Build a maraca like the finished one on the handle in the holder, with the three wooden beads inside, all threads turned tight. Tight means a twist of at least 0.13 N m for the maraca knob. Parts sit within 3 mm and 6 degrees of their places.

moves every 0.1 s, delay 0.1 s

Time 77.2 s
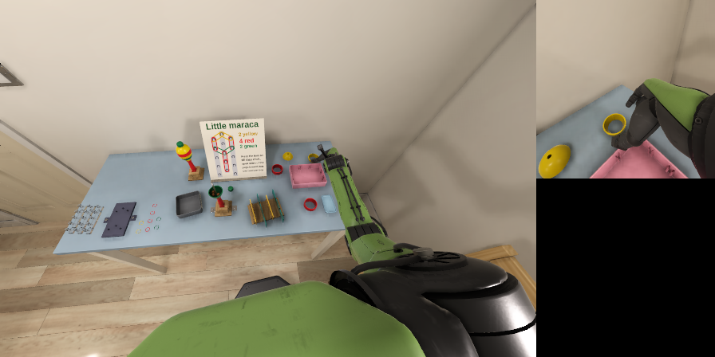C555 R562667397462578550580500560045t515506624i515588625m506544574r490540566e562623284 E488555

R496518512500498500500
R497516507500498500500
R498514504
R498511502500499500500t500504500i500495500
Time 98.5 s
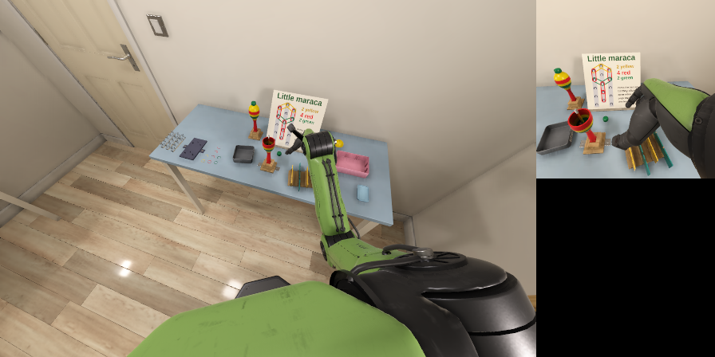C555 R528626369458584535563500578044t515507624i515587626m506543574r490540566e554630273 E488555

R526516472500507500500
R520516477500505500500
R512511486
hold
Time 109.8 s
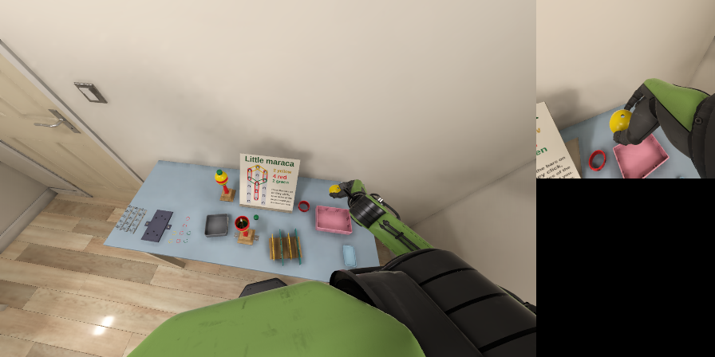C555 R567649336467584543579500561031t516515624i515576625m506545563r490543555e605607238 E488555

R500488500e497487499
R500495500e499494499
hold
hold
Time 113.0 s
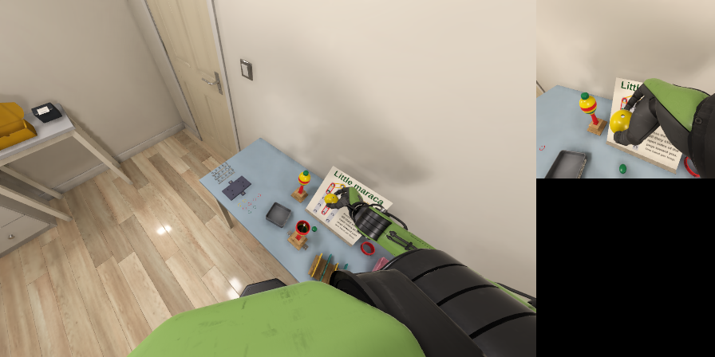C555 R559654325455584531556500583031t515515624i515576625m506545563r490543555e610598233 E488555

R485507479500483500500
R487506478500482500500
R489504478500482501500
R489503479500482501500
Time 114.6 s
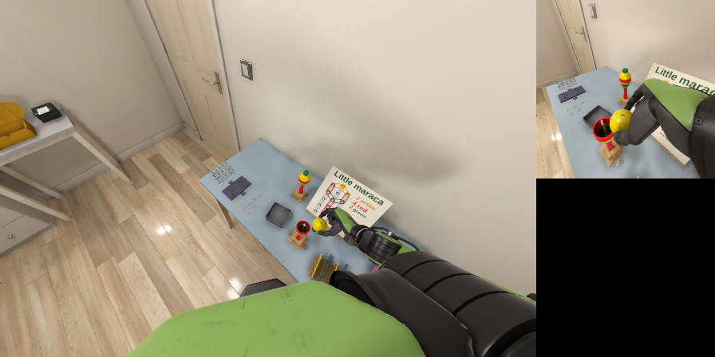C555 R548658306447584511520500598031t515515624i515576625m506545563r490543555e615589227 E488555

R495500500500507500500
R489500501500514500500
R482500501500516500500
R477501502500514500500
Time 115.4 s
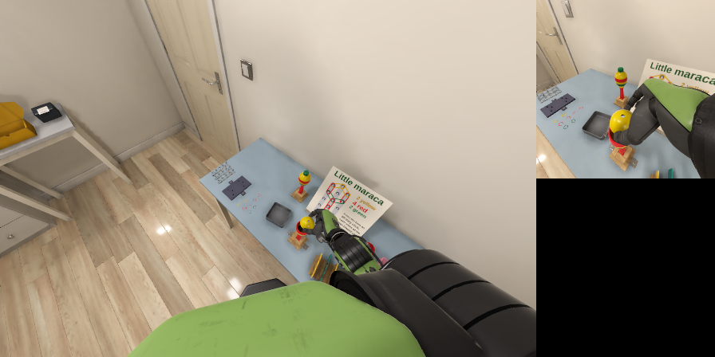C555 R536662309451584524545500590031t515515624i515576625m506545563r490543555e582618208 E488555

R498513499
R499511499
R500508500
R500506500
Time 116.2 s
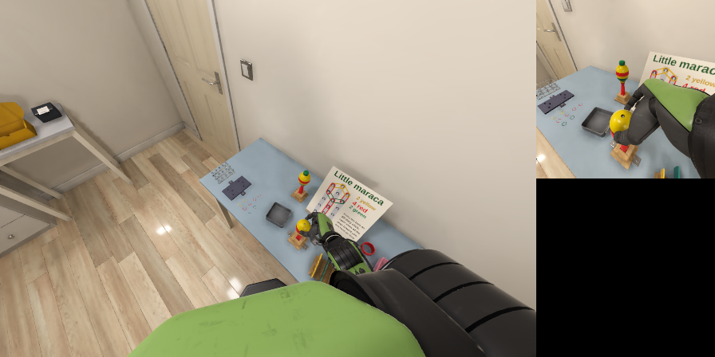C555 R535668309451584524544500590031t515515624i515576625m506545563r490543555e577620207 E488555

R500502500
hold
hold
hold
R500502500
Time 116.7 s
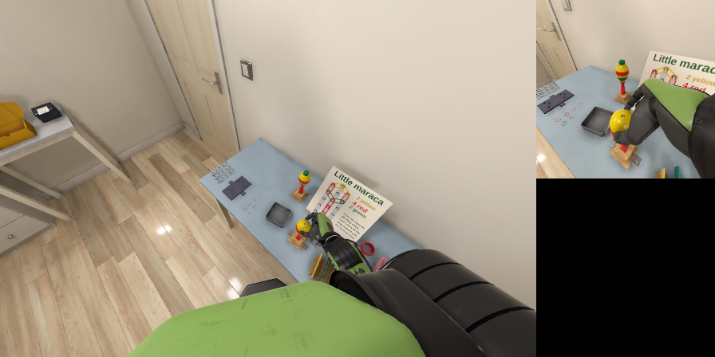C555 R535668309451584524544500590031t515515624i515576625m506545563r490543555e577620207 E488555

R500505500
R499506500
R499505500
hold
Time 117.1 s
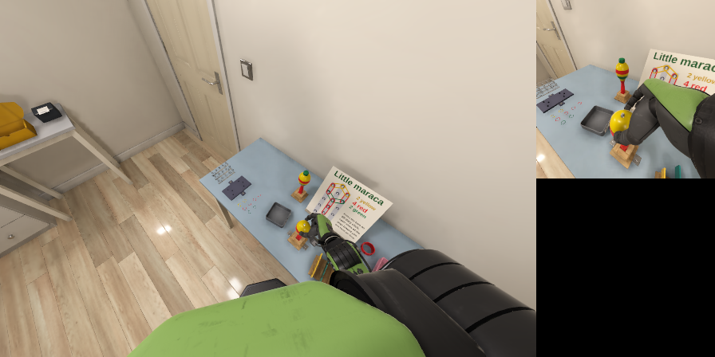C555 R535671309451584524544500590031t515515624i515576625m506545563r490543555e575621207 E488555

R500502500
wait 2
R500500500t500509499i500491499
Rt500503500i500497500
R500499500t500499500i500501500
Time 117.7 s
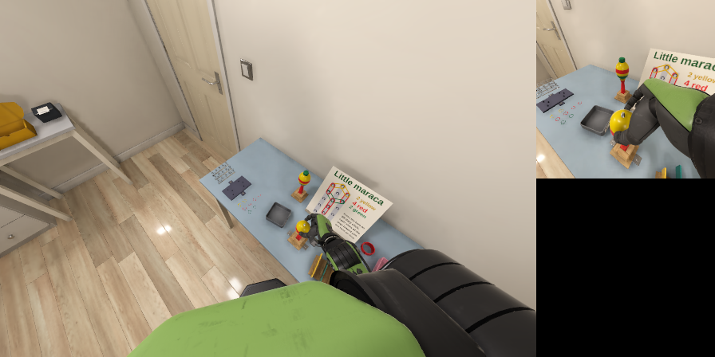C555 R535671309451584524544500590031t515515624i515576625m506545563r490543555e575621207 E488555

Rt500498500i500502500
R500499500t500497500i500503500
Rt500496500i500504500
Rt500493500i500508500m500499505r500498504
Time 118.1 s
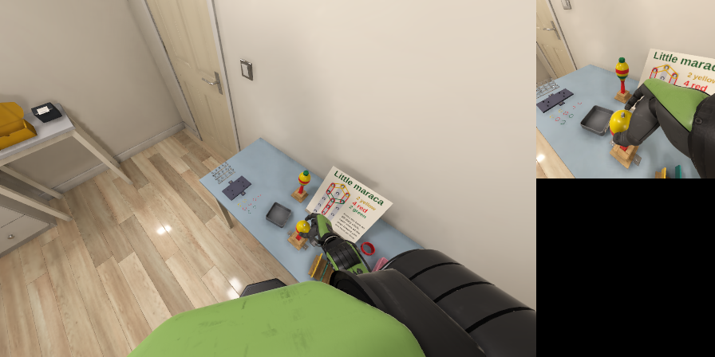C555 R535670309451584524544500590036t515511624i515580625m506545563r490543555e576621207 E488555

Ri500507500m500498507r500497506
Rt500497500i500505500m500498507r500497507
R501498499m500500506r500499506
R507489497500499500500m500500504r500500504
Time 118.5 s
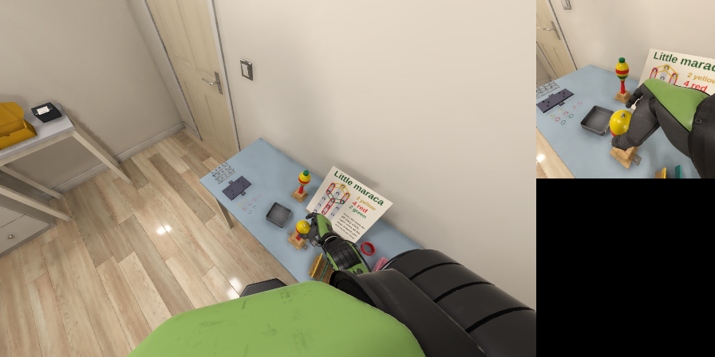C555 R535670309451584524544500590044t515506624i515587625m506543571r490540563e576620207 E488555

R514479494500498500500t500506500i500496500m500500503r500500503
R520476494500495500500t500513500i500488500
R524481496500493500500
R528495501500490501500t500500501i500499500
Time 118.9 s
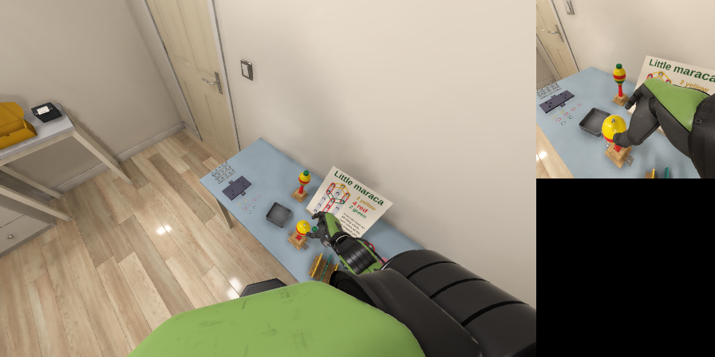C555 R544661306449584520537500593028t515517624i515577626m506543574r490540566e597608212 E488555

R532510505500489501500t500504499i501495499m500500499r500500499
R535526508500495501500t500501500i500496500m500501500r500501500
R534535508501503501500t500504500
R529542507501510501500t500501500i500499500m500500501
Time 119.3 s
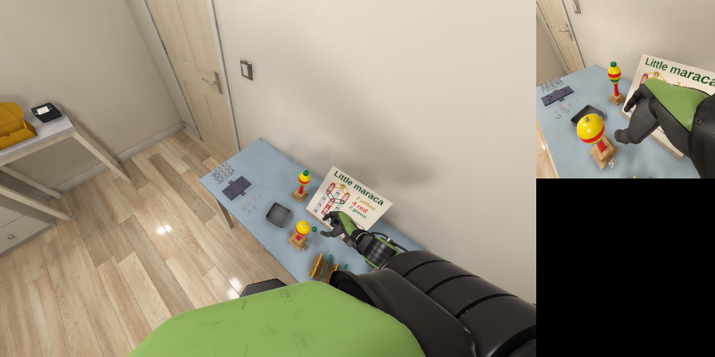C555 R558672309447583519534500594025t515519624i515574626m506544574r490541566e608597220 E488555

R522546506501513500500t500507499i500494499m500500499r500500499
R514547506500513500500t500501500i500498500m500500501r500499500
R507544507500510500500t500504499i500495499m500500499r500500499
R501539507500508500500t500498500i500502500m500500501r500500501
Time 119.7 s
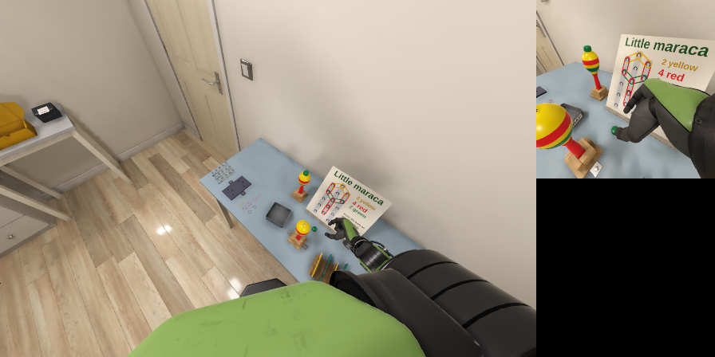C555 R564691312450582528549500587019t515523624i515570625m506544573r490540565e594612216 E488555

R498533506500506500500
R496525504500504500500t500498501
R496519503500502500500
R497511503
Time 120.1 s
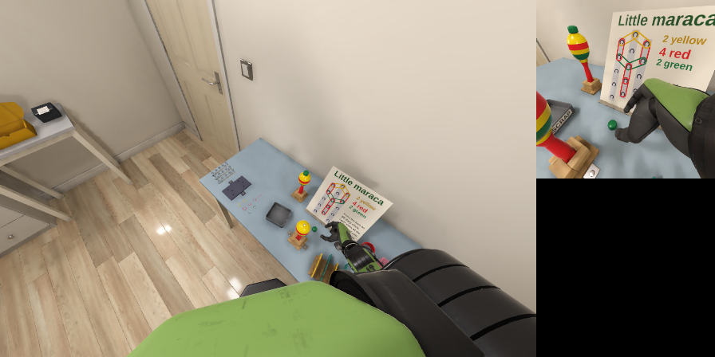C555 R563700313451582530553500585022t515521624i515572625m506544574r490540566e584621218 E488555

R499505502500501500500
hold
hold
hold
hold
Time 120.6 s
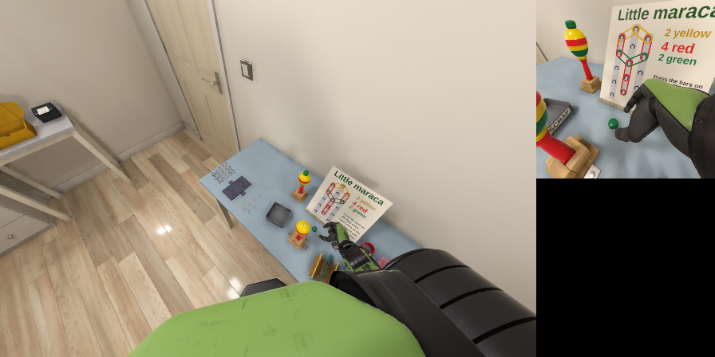C555 R562701314451582530553500585022t515521625i515572625m506544574r490540566e583622218 E488555

hold
R497509507500502500500
R494519514500503500500
R490523516500503500500
R489522513
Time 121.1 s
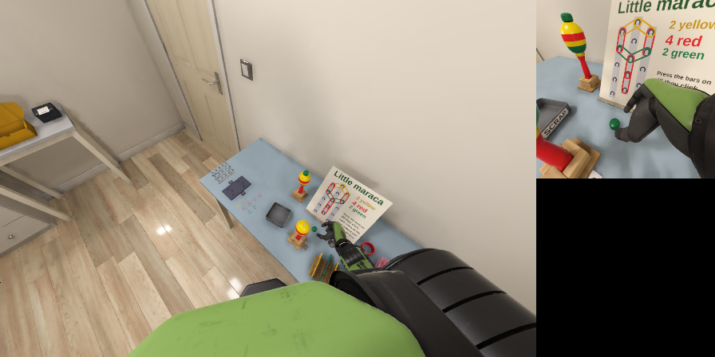C555 R560709318452582532556500583022t515521625i515572625m506544574r490540566e577626223 E488555

R490518509
R492513505t500506500i500498501
R496508503500500500500i500497501
R498504501t500506500i500496500
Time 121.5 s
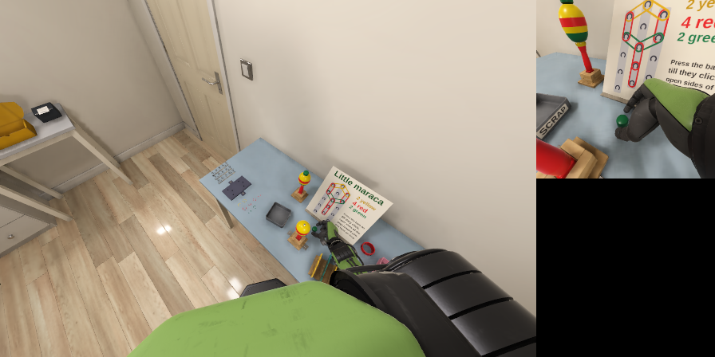C555 R557714321453582533557500582016t515526625i515570626m506544574r490540566e571630227 E488555

Rt500505500i500493500
Rt500505500i500494500
Rt500505500i500494500
Rt500502499i500496499
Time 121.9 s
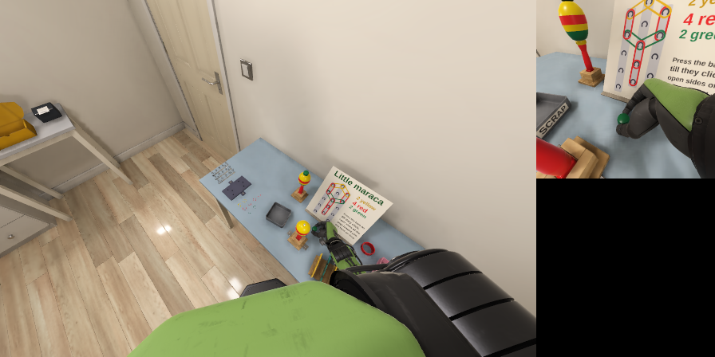C555 R557714321453582533557500582011t515529625i515566626m506544574r490540566e571630227 E488555

R500498500t500507497i501491497m500500498r500500498
R500488500t501513496i502487496m500500497r500500497
R501475500500499500500t501515496i502486496m500500497r500500497
R504463497m500500497r500500497
R505456494500498500500m500500497r500500497
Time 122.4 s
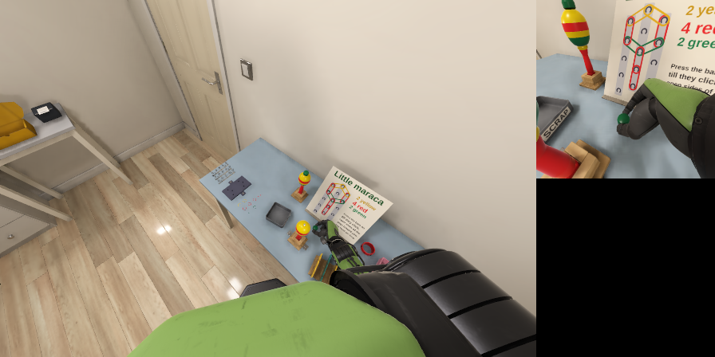C555 R558705320452582532556500583009t515530624i516564625m506544571r490541563e576627223 E488555

R504452492500497500500m500500497r500500497
R502451491500495500500m500500497r500500497
R498451489500494500500
R494452488500492500500m500500497r500501497
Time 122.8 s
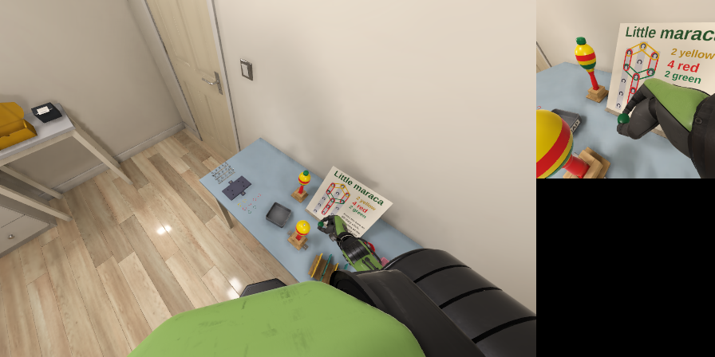C555 R558685317451582529551500586009t515530624i515564625m506544567r490541559e591615218 E488555

R489454487501490501500
R485457487501489501500m500500497r500501498
R482463487500489500500
R480468488500490500500m500501498r500501499
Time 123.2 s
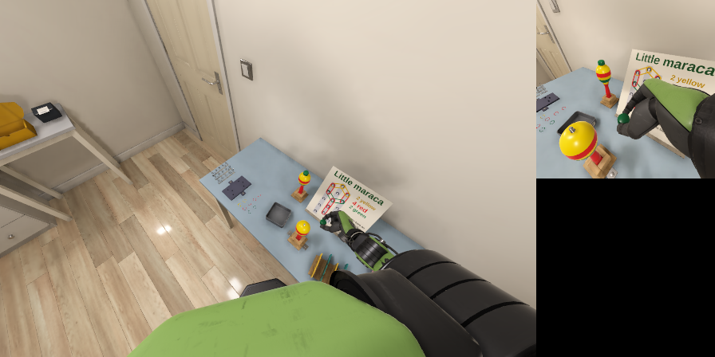C555 R552667311447582521537500593009t515530624i515564625m507544564r490542557e605601219 E488555

R479475489500493500500
R480481490
R482488491500501500500
R485494492500503500500
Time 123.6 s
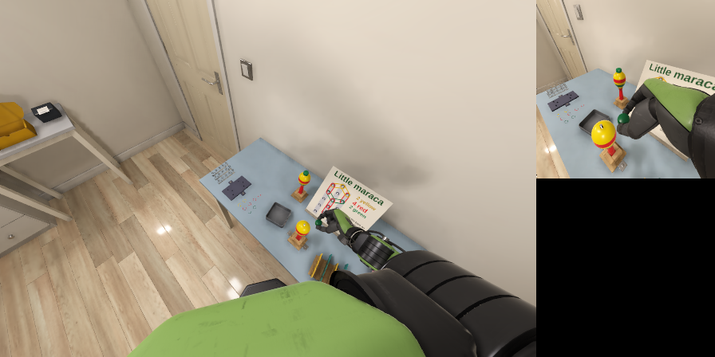C555 R545659307446582518532500595010t515530624i515564625m507545563r490543556e606599218 E488555

R490498495
R496500498500501501500
R499501500
hold
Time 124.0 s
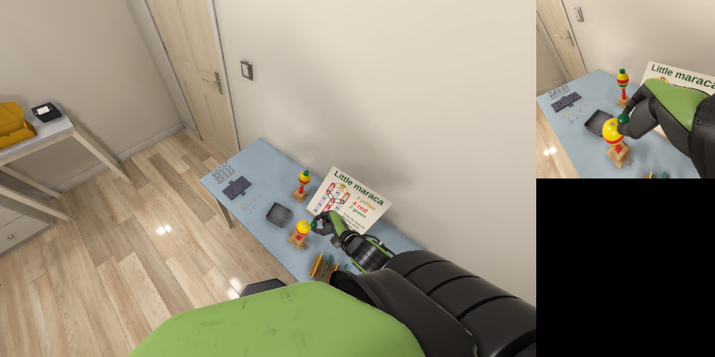C555 R542658306446582520535500594010t515530624i515564625m507545563r490543556e602603214 E488555

hold
hold
hold
R497500501500502500500
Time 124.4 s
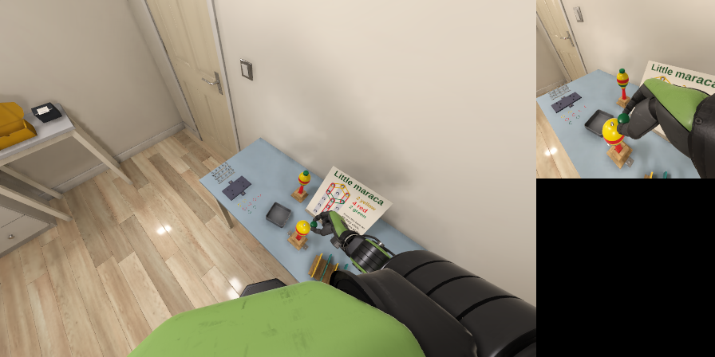C555 R542658305446582520535500594010t515530624i515564625m507545563r490543556e602603214 E488555

R494500502500504499500
R490500503500506499500
R487501504500506500500
R487502504500505500500
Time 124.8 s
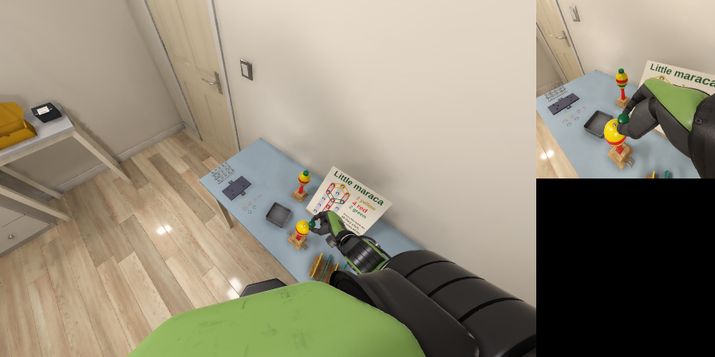C555 R539658307448582523540500591010t515530624i515564625m507545563r490543556e591611210 E488555

R489503504500503500500
R493504503500502500500
R496505501
R498505500
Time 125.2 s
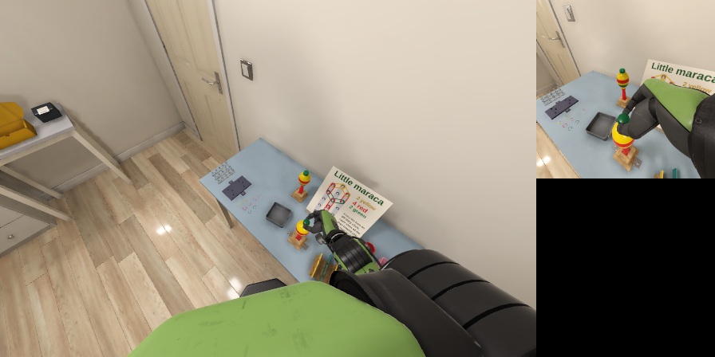C555 R535660308449582525544500590010t515530624i515564625m507545563r490543556e583617207 E488555

R499505500
R500504500
R500504500
R500504500
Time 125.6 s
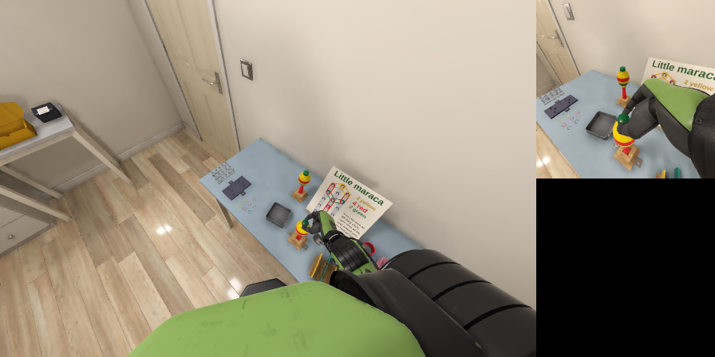C555 R535662308449582525544500590010t515530624i515564625m507545563r490543556e581618207 E488555

R500504500
R500503500
R500502500
hold
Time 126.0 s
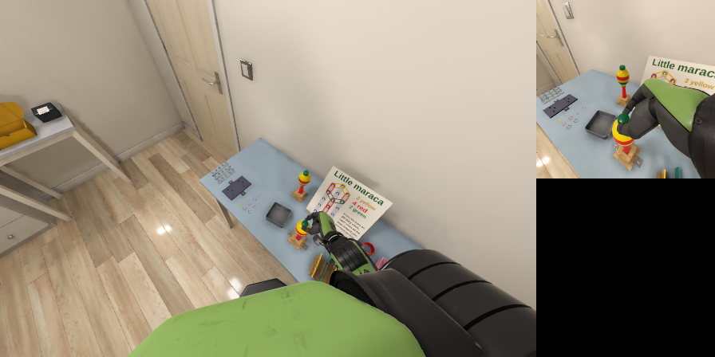C555 R535663308449582526544500590010t515530624i515564625m507545563r490543556e580618207 E488555

hold
hold
Rt503514496
R500500500499500499500t502507498i501493498
R499499500498500497500t499500500i500499500
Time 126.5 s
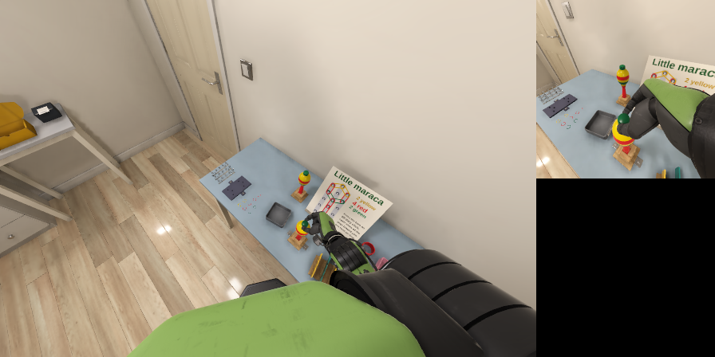C555 R535664308449582525544500590010t515530624i515564625m507545563r490543556e580618207 E488555

R499499500496500494500t500499500i500502500
R498498501493499490500t500498500i500503500
R497498502490494483500t500497500i500504500
R495498504486484474500t500497500
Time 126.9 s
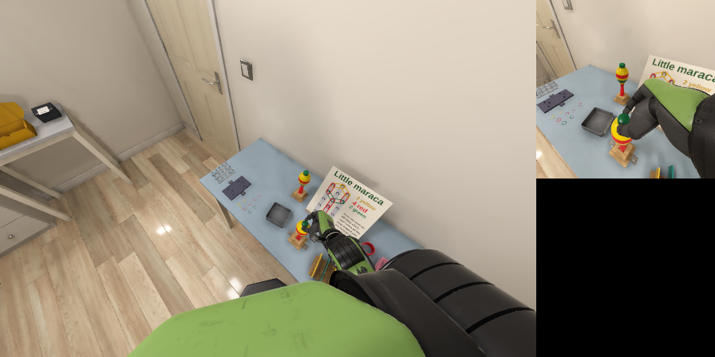C555 R535663308461591516542502591014t515527624i515568626m507545563r490543556e574623210 E488555

R494498505485473469500m500500501r500500501
R493498504487462468500t500498500m500499505r500498505
R494499502492454470500m500498507r500498506
R494500499498450472500m500499507r500499505
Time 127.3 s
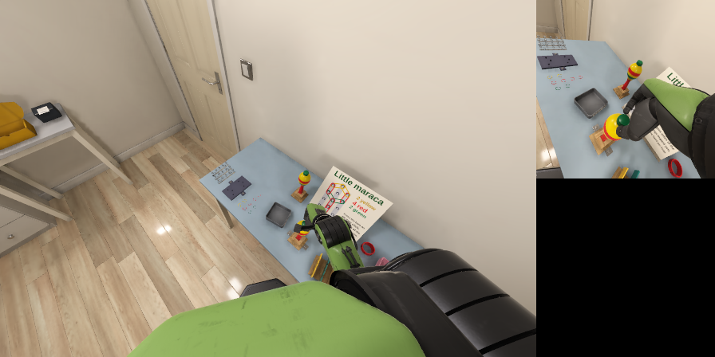C555 R534663309498600492504508600017t514525624i515569626m507544566r490541559e559633223 E488555

R495501497503449474500m500500505r500500504
R495501495507449474500t501500500m500500502r500500503
R496502494511451475500m500500502r500500503
R496503494516455475500m500500502
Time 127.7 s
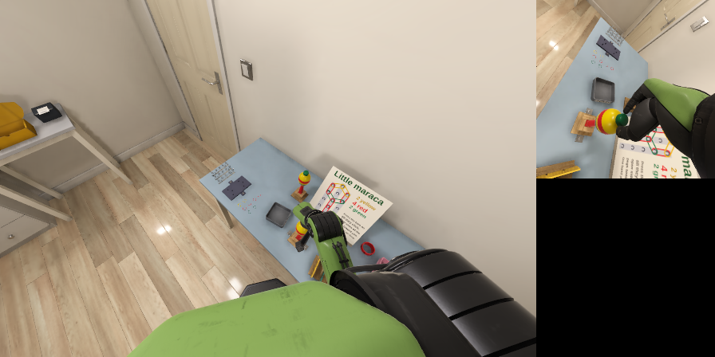C555 R534663309536593510441514579017t515525624i515570626m507543572r490541564e552633218 E488555

R497503494517464479500t500505500i500494500
R499502495514476485500
R500500498506490493500t500505500i500493500
R500499501496503501500t500501500i500497499
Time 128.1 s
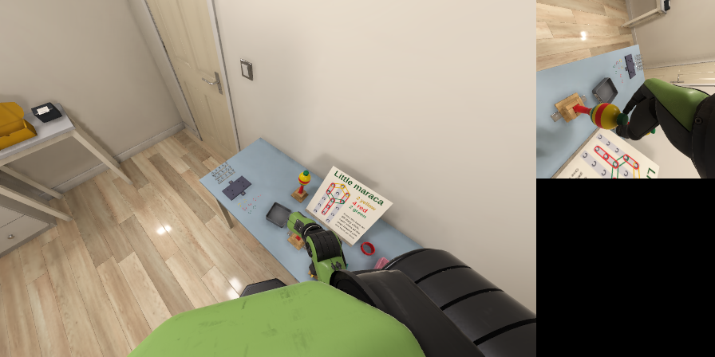C555 R533663308546575547416521550012t515528625i515565626m507543574r490541566e549629207 E488555

R501498505487518511500t500506498i501492497r500500499
R502498508479534518500t501512497i502487496m500500497r500500497
R502498509478546522500t501517495i502484495
R503498507482553523500t502516495m500500497r500500497
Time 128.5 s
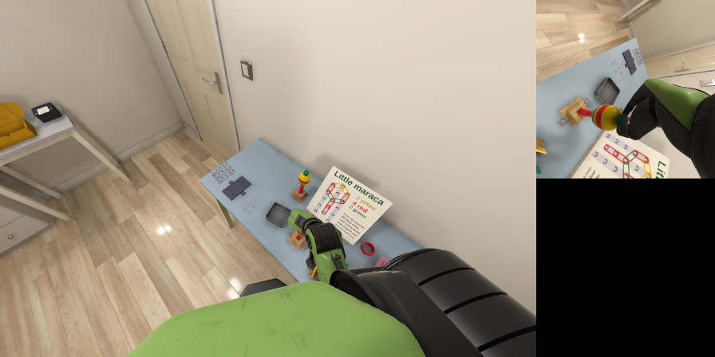C555 R534663309539592508439519576010t514528624i516563625m507543571r490541563e551634222 E488555

R505498504488556522500t502517495m500500497r500500497
R506499502494558522500t503516495m500500497
R507499501499558522500m500500497r500500497
R507500499502557523500t503514496i502487496m500500497
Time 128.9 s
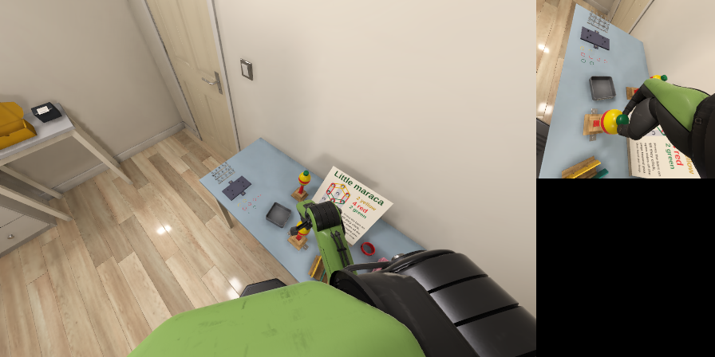C555 R534663309500598480507520598010t515529624i515563625m507543568r490541560e557635229 E488555

R506501497508554525500t502516495i502485495m500500497r500501497
R506502495514549529500m500500497
R505501494514536525500r500501498
R503500496508518515500t502515496m500501498r500501499
